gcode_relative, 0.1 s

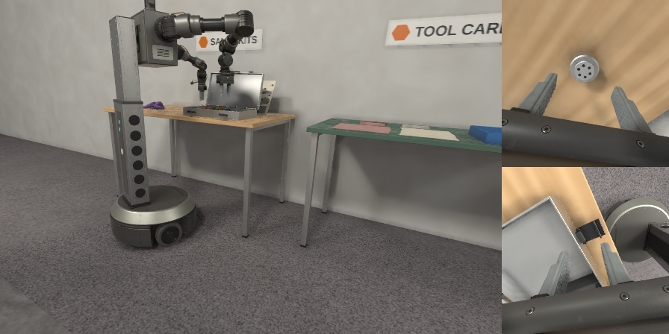R 397 -270 952, 0 1 -100, -98 -18 -1, 43. L 626 464 893, 0 0 -100, 63 78 0, 76. Base. Camera -561 -1754 1007, 60 75 -28, 79 -62 4

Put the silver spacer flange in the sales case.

T2 G91 G1 X-1.6 Y0.3 Z-9.8
